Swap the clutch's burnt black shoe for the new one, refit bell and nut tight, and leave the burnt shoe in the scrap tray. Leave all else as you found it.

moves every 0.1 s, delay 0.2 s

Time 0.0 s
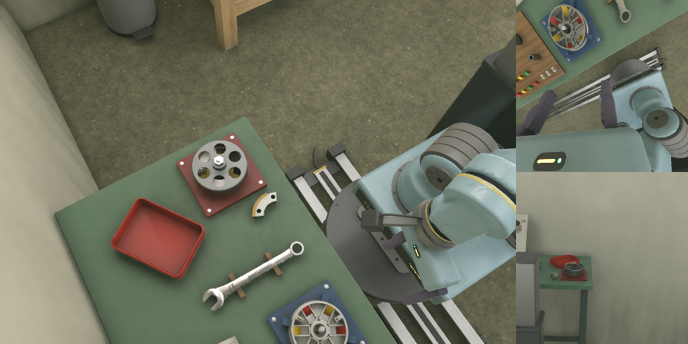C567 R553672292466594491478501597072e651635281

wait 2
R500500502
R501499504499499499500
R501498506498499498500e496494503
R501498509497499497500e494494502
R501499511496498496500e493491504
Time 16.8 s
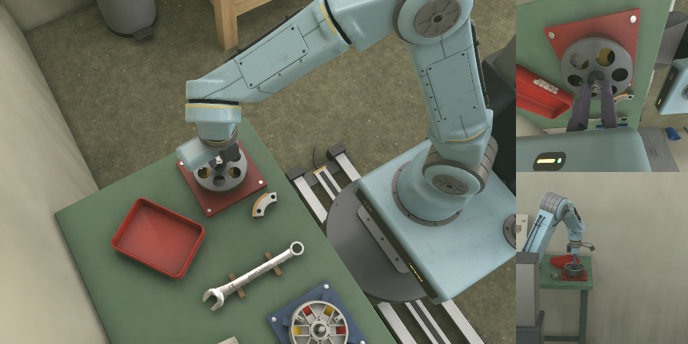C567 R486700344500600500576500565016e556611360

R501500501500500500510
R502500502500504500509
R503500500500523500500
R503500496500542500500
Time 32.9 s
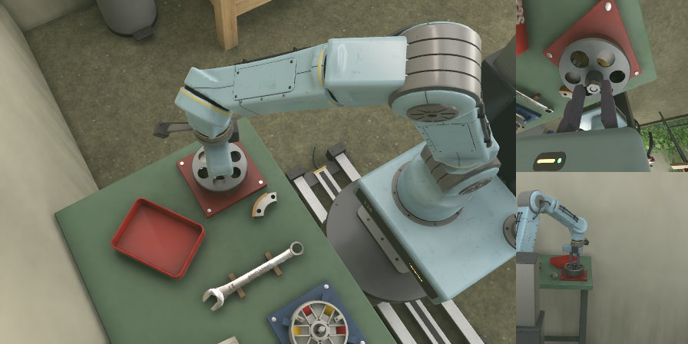C567 R484700345500600500481500598025e555611329

R497500498500456500500
R497500498500447500500
R497499497500446500500
R498499497500447501500
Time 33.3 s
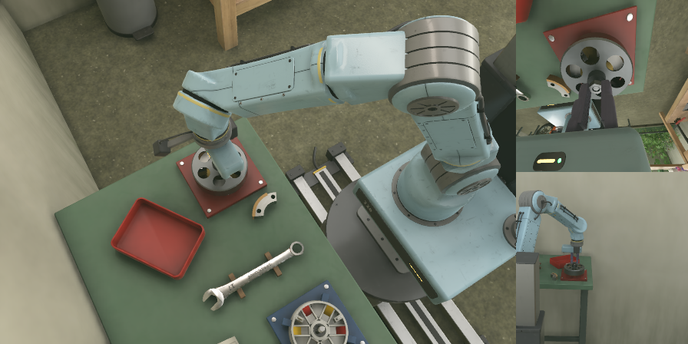C567 R483700344500600500432500573016e554610332

R498499497500447501500
R499499497500445500500
R500499496501445500500
R500499497501446501500
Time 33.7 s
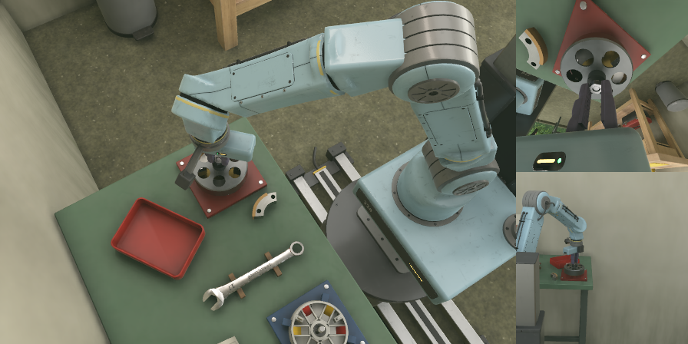C567 R482700342500600500400500501016e554610337

R501499497500446500500e501499513
R502499497500445500500
R502499498500445501500
R502498498500446501500
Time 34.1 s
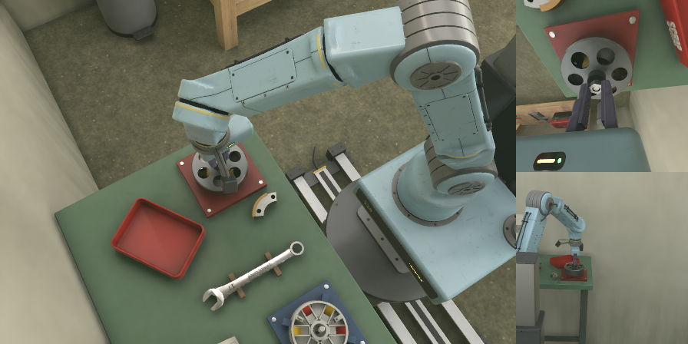C567 R483700341500600500432500427016e555610342

R503498499500446501500
R503498500500446501500
R503498501500446501500
R502498501500448501500
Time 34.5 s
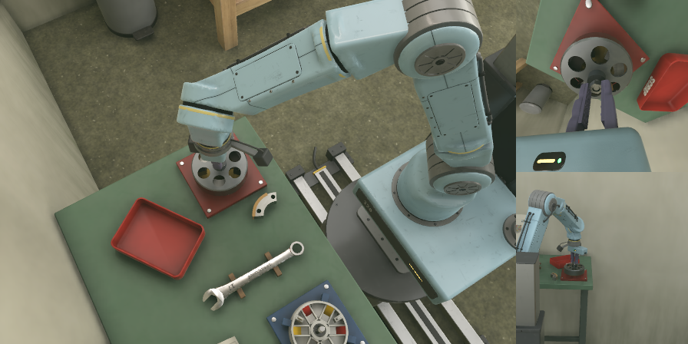C567 R485700340500600500508500400016e556609346

R502498502500448501500
R502498502500449501500
R501498503500448501500e502500513
R501498503500448501500
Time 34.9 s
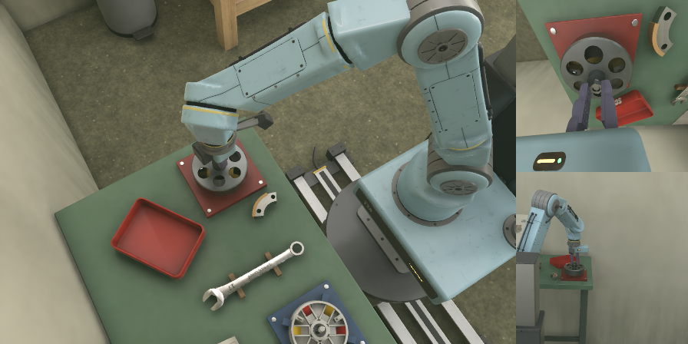C567 R486700341501600500576499435016e557609350

R500498503500449501500
R500498503500448501500
R499497503500449501500
R499497503500462501500
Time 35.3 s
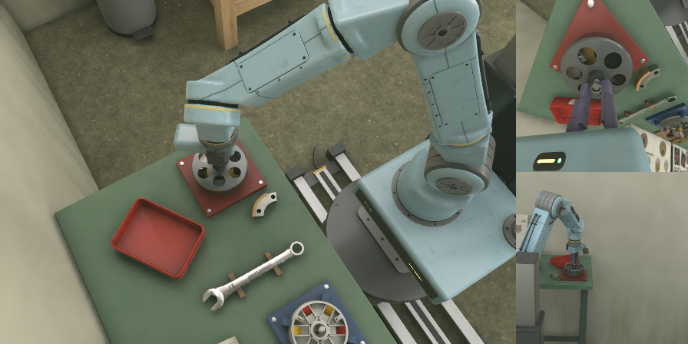C567 R486700343500600500600500508016e557609355

R499498502500483500500
hold
hold
R501499500500500500500
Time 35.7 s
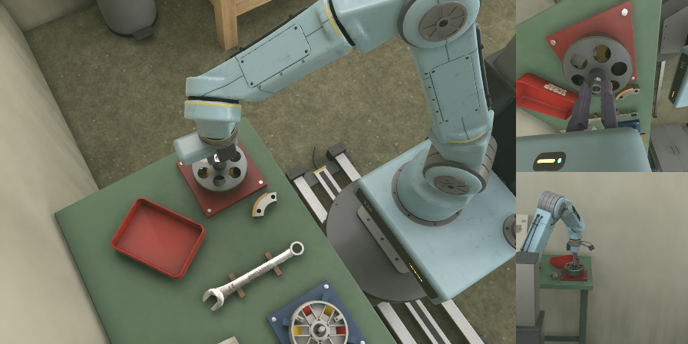C567 R486698343500600500591500542016e557610357

R501495500
R498491499500501500500
R483491494500507500500
R468495488500513500500
R461505485500515499500
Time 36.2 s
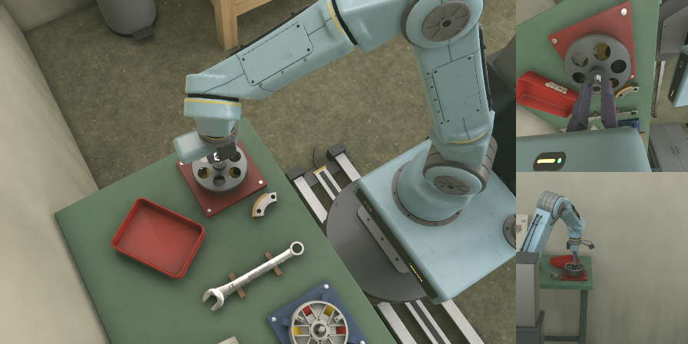C567 R485696343499600500592501540016e556610357

R461513484500516500500
R463523486500515500500
R468530488500513500500
R477536492500509501500e472524499
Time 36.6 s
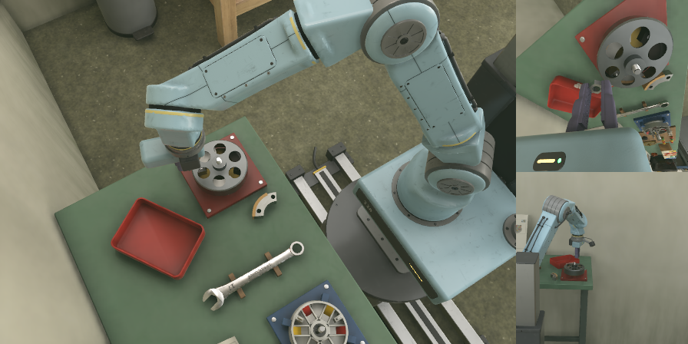C567 R468699337500600500598500518016e540620354

R486538494500506501500e478520501
R493530498
R498519499
R500510500
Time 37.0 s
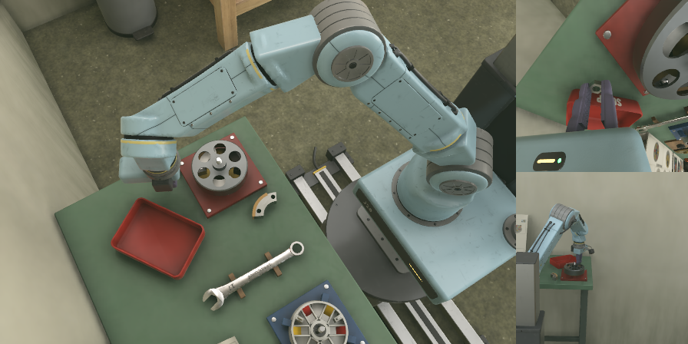C567 R459714333500600500600500505016e530629353

R500506500
hold
hold
hold
